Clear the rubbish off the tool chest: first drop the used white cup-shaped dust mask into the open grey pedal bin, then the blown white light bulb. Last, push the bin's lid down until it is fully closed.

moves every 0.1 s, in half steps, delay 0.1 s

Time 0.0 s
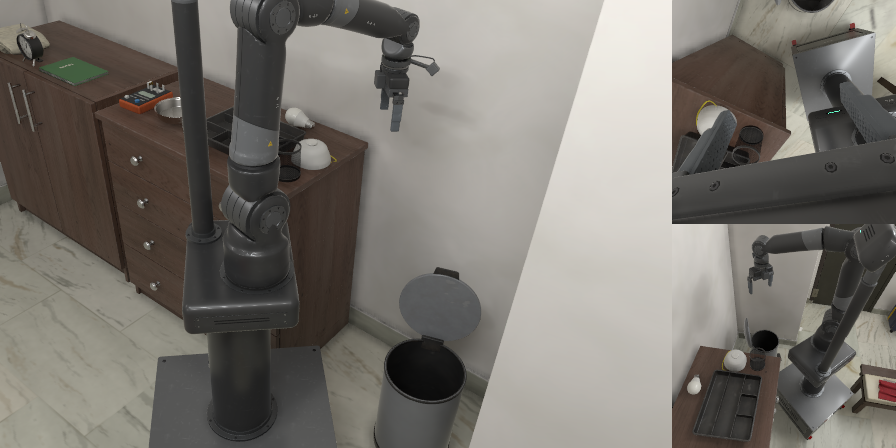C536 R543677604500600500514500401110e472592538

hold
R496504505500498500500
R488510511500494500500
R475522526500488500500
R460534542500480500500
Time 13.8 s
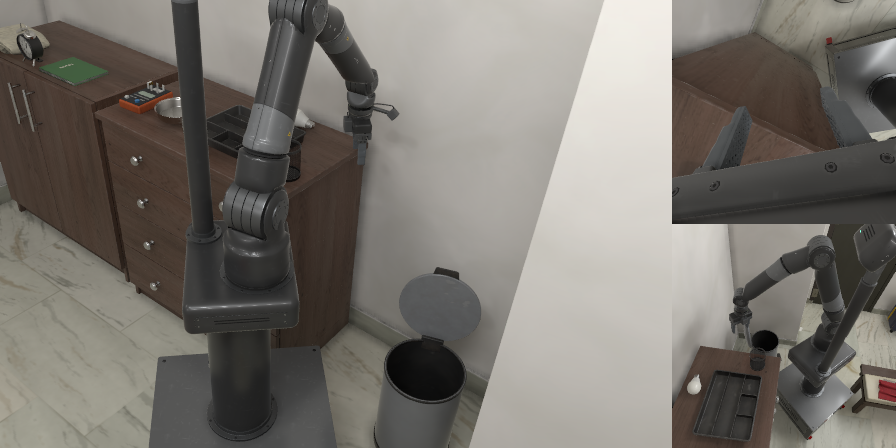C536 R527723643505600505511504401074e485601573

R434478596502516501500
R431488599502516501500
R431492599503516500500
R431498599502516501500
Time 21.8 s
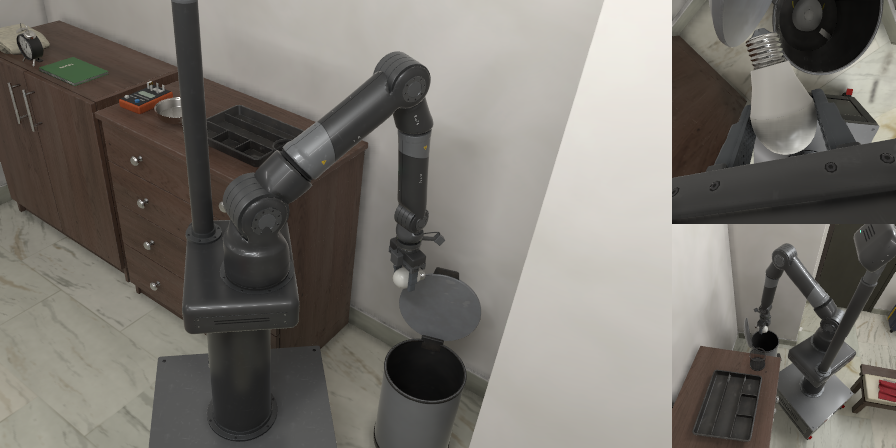C536 R565796582504600501551499414057e545638572

R539594438498484499500
R540594439498484499500
R538598445498482499500
R535602454501484498500
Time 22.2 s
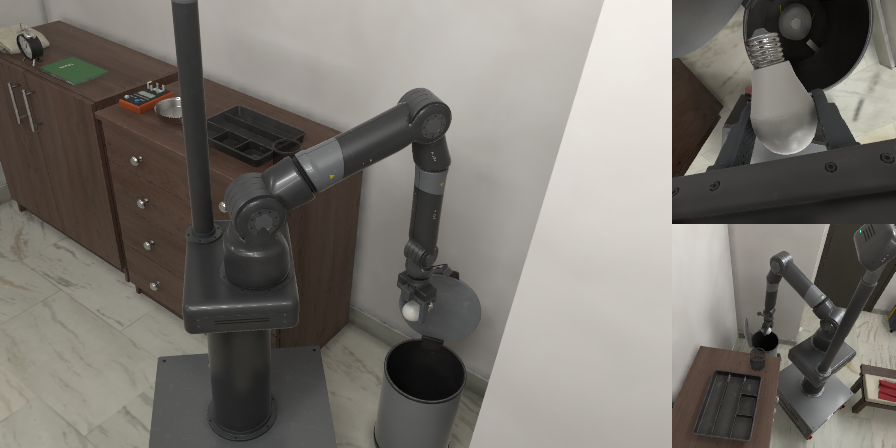C536 R573815570504600500561498421057e558657566

R532608464501486498500
R529610473500490497500
R527614484
R524614494
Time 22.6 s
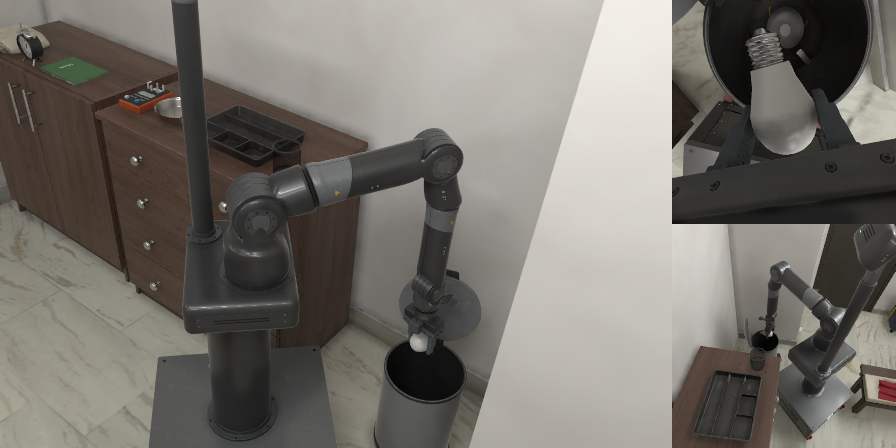C536 R579837562504600501569498427057e566678560

R519606503
R515592510
R511566509
R508542507
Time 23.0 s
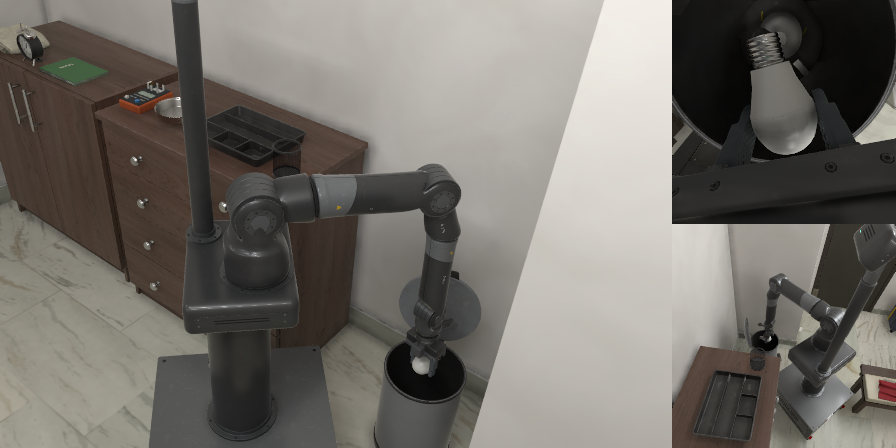C536 R583859562505600501569497428057e568700559

R503518503
hold
hold
hold
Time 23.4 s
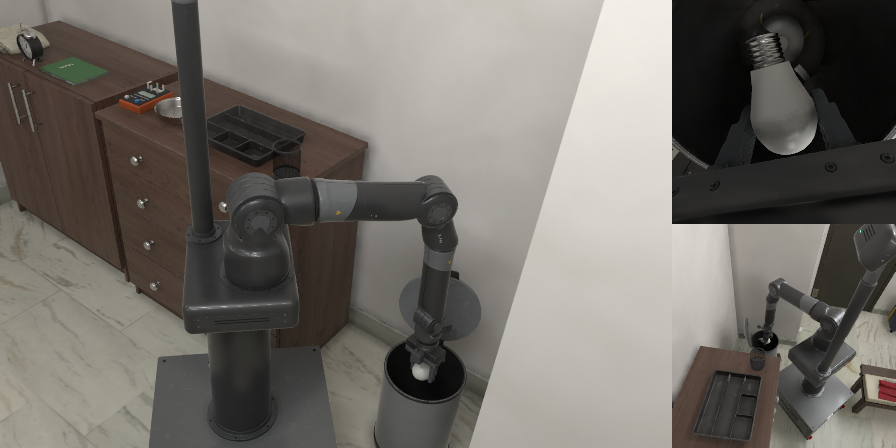C536 R584865563505600501569497428057e568706559

hold
R500500500502500501519
hold
hold
hold
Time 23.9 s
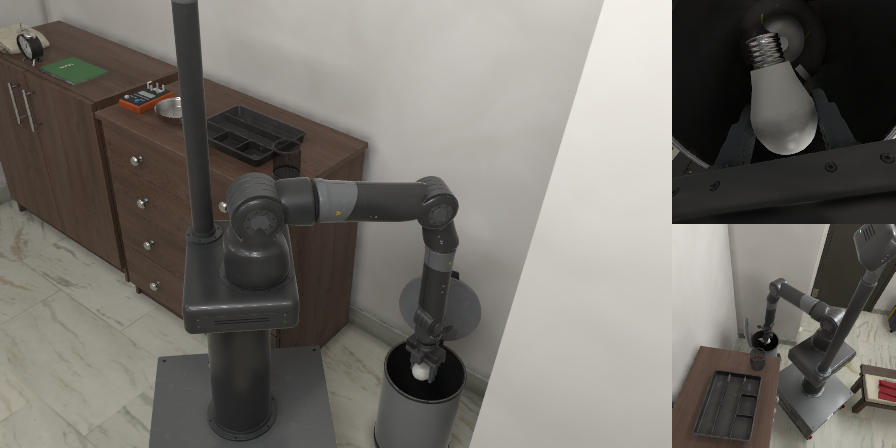C536 R584865562505600502569498428057e568706558

hold
hold
hold
hold
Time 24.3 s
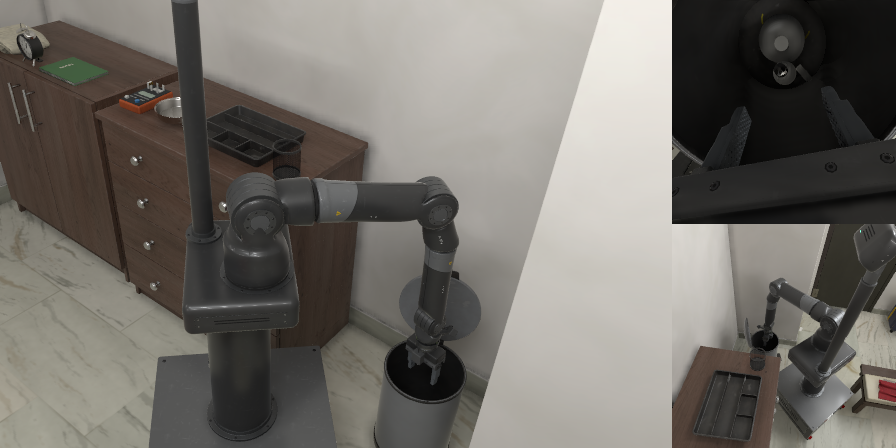C536 R584865563505600502569498428076e568706558

hold
R500488503498500499497
R503472505500500497488
R507446514501498496500
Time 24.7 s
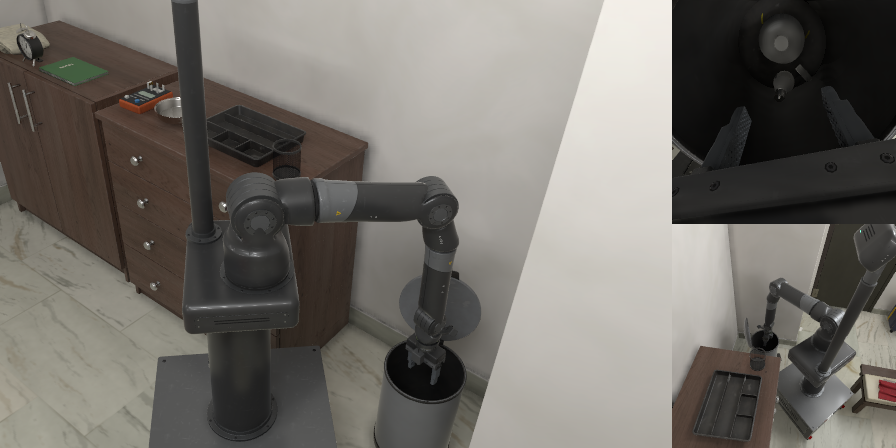C536 R584864563505600501569498428076e568705559

R511426518502498494476
R510404525504496493500
R513394525505496491478
R513386528505496491500
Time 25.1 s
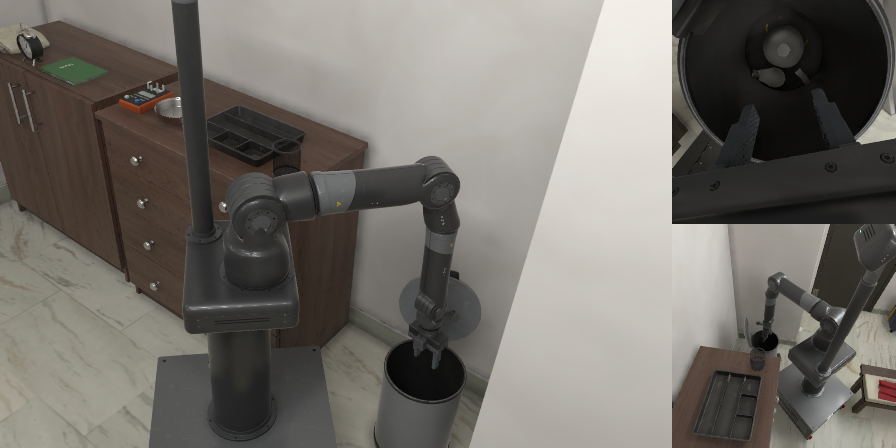C536 R586850566509600503570496429053e567692562

R513386528505496491484
R512386529505494491500
R513388528505494491484
R515388532505496491500
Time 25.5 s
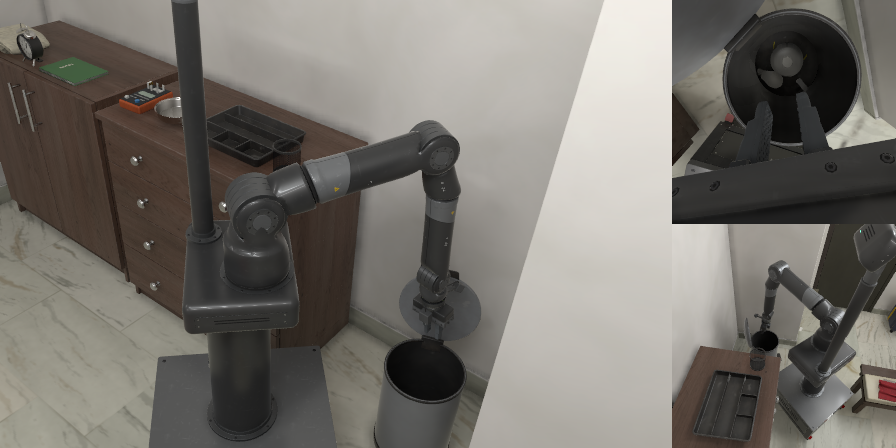C536 R588827572515599507572494431028e563670564

R516388533505496491487
R518390540505496491500
R520394547505494491494
R522402560505494491500
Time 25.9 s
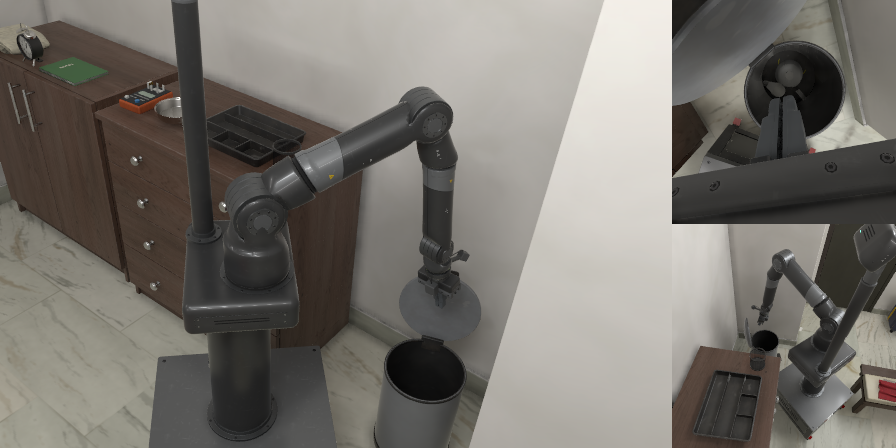C536 R592804578522597511573491433002e555650564

R524412569504496490500
R526430582504496490500
R529454592505496491500
R530492587
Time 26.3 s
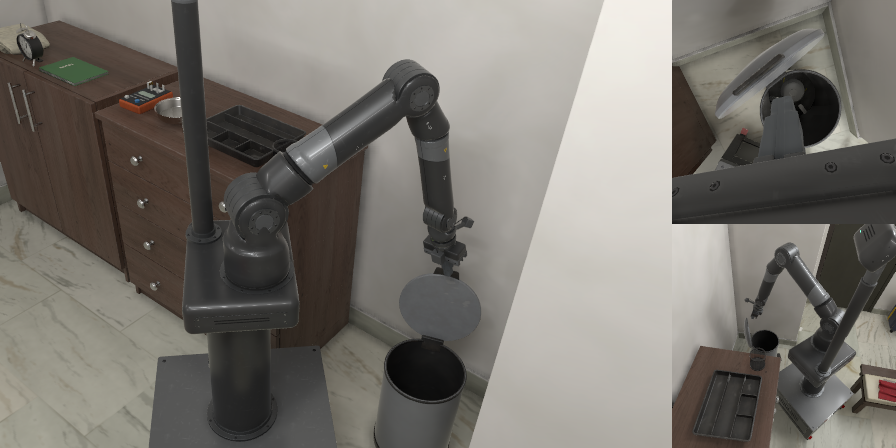C536 R596787592528595515575488435000e546638567

R526524579
R520546563
R513554546
R506558524
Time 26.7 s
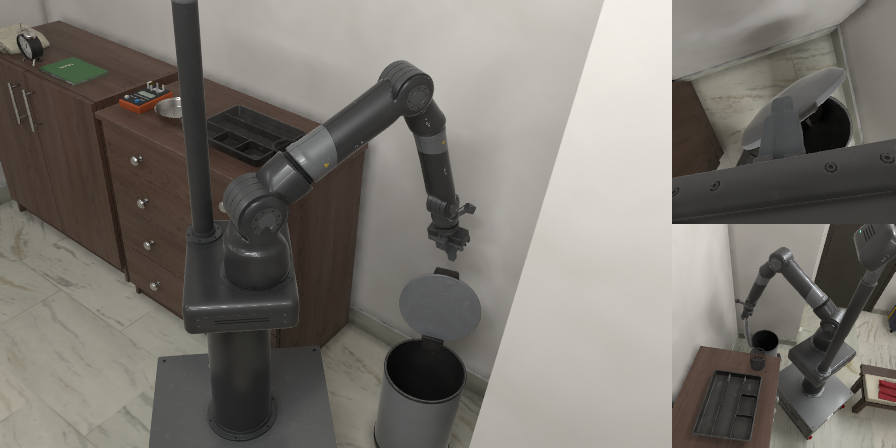C536 R602789608529594516575488436000e546644576

R502554504
R493540478
R487524457
R482508442499500502500
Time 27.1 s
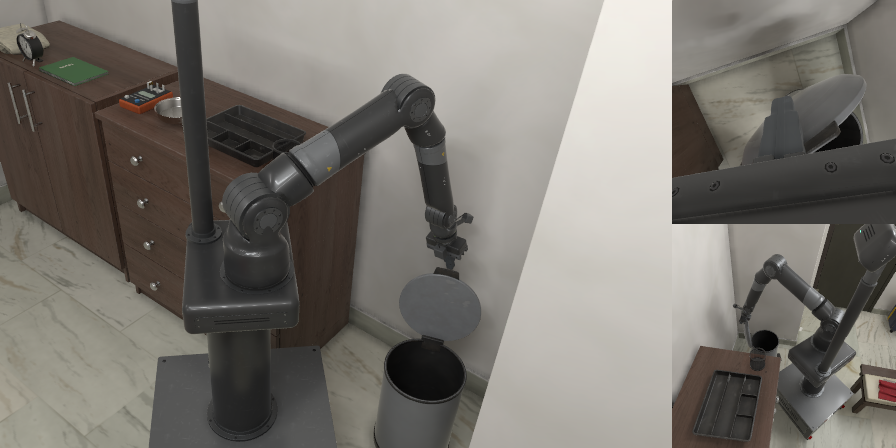C536 R602800610529594516575488436000e549652581

R480502437
R477502426497500503500
R474506418498500506500
R471516408496500507500
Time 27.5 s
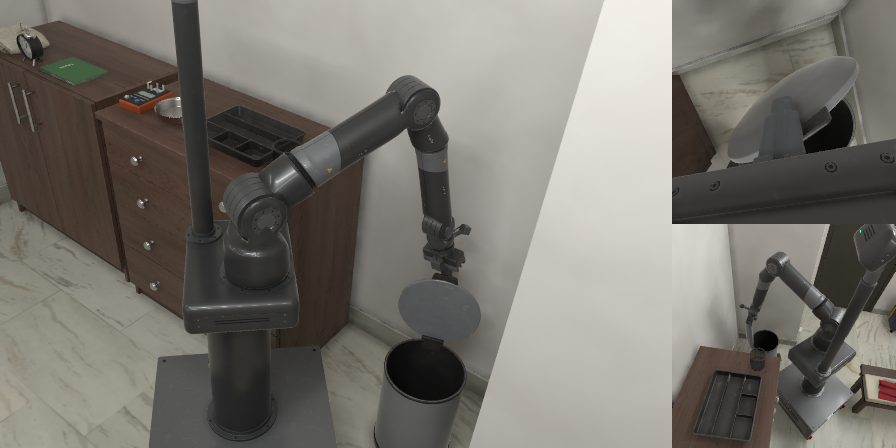C536 R598801597529595516576488436000e551650575

R470524404496500507500
R467536402496500507500
R467544399495500509500
R468556403495500509500
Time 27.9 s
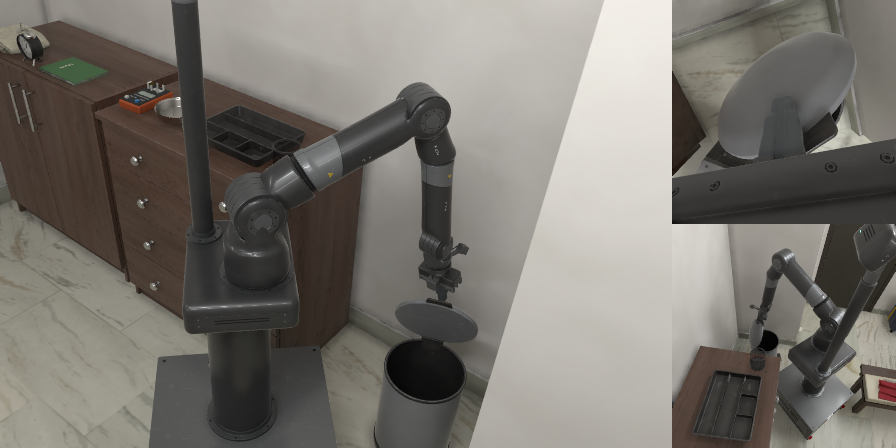C536 R592805578524596513576490436000e556651564

R468566406495500509500
R470574413496500507500
R474580418496500507500
R477586426496500507500e532580472
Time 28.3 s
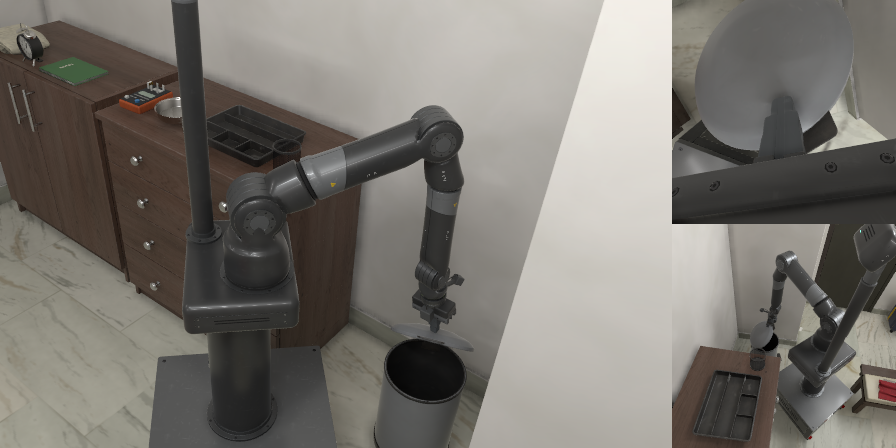C536 R585818559518598510577493436000e563660553

R479592433495500506500e528588477
R481596443495500506500e524592479
R483594453496500507500e520592477
R488578465496500507500e513578482
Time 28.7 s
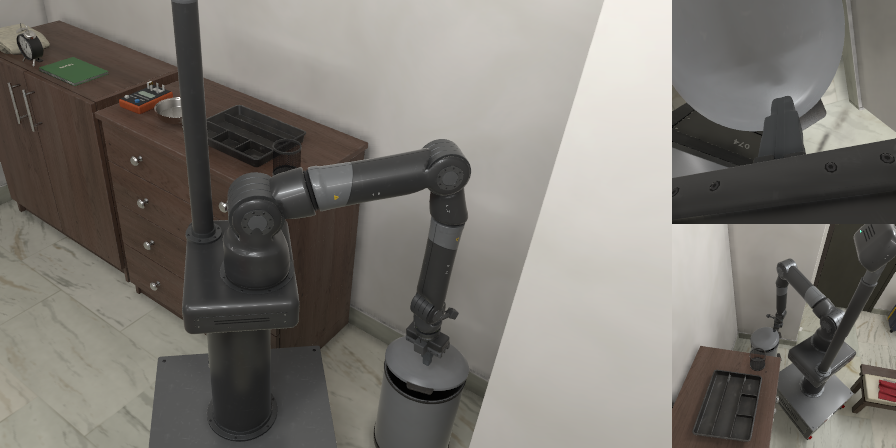C536 R581836546513599507577494437000e569678547

R493560475e508558488
R496542483497500503500e505542491
R495532488e502532494
R498522493e501524496
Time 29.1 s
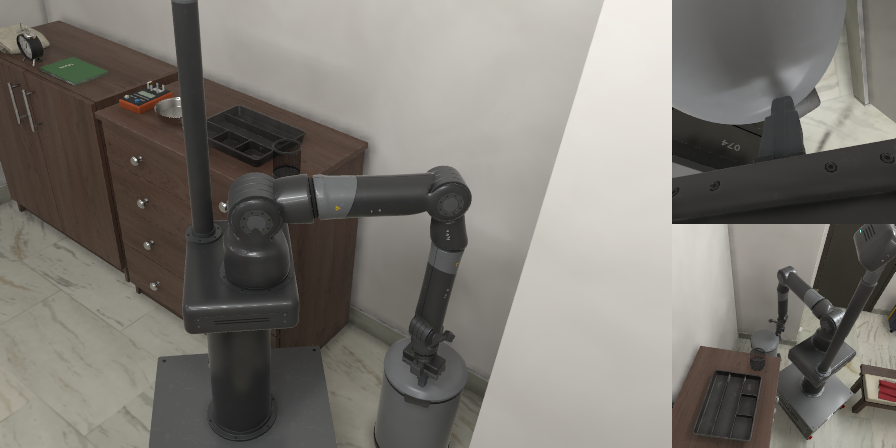C536 R579850540509599506577496437000e571691544

R497520495e500520497
Re501512498
R498504499
R498502499499500502500
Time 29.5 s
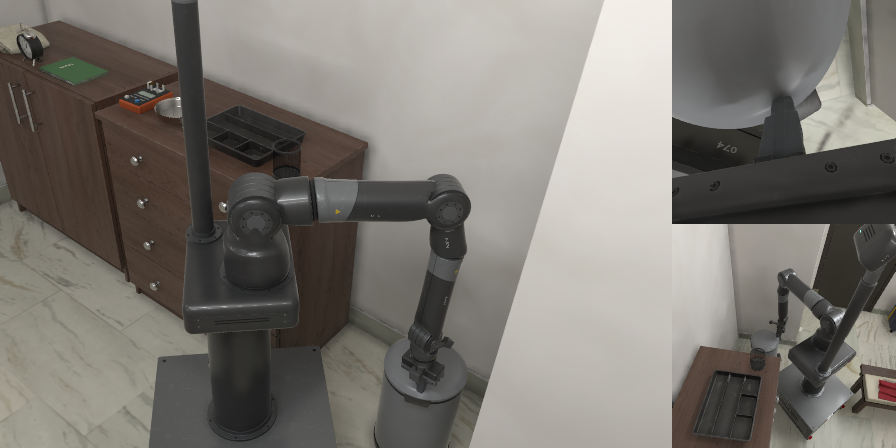C536 R579854539509599505578496437000e571695543

hold
hold
hold
R496494499500500500510
R493482499500500500536
